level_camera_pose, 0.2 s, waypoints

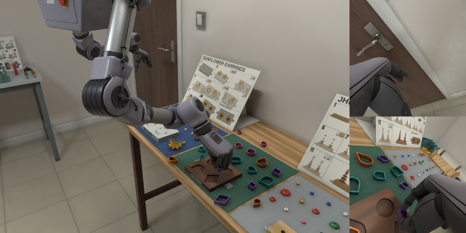R 142 557 741, 1 100 0, 82 -1 -57, 5, tips 15 32 124, 22 59 126, 5 43 70, -11 41 62, -27 38 56. L -210 455 1644, 0 100 0, -67 0 -74, 96, tips 15 12 123, 26 -105 124, 5 -106 125, -16 -106 122, -40 -102 103. Base. Camera 614, -1 44 90, 100 3 0
R536639435501600500582499443005t500500500i500500500m500500500r500500500l500500500 L448614661500600500433500426096t500500500i500500500m500500500r500500500l500500500 B500500500

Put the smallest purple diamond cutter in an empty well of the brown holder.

R529640431500600499583499445000t501503499i500496499
